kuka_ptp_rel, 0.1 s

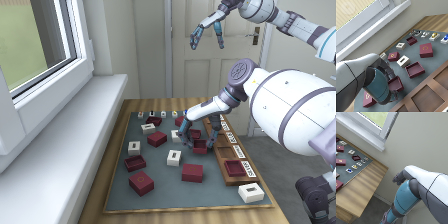R joints 81 99 -22 118 -89 73 -154, 589 -512 264, 0 0 -100, 100 0 0, 119, tips 21 -14 152, 30 130 154, 6 130 155. L joints 119 41 -82 120 53 -81 68, 717 34 54, 0 1 -100, -98 19 0, 39, tips 21 -29 153, 33 -88 155, 9 -88 154. Torso joints 273. Base. Camera 843 619 452, -4 -90 -44, -100 5 -1

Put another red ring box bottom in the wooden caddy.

R: PTP_REL {A1 -0.05, A2 -0.12, A3 0.07, A4 -0.04, A5 -0.08, A6 0.09, A7 0.01}
L: PTP_REL {A1 0.48, A2 0.61, A3 -0.02, A4 2.67, A5 -0.64, A6 -2.37, A7 2.96}
L: GRIP(23.9)
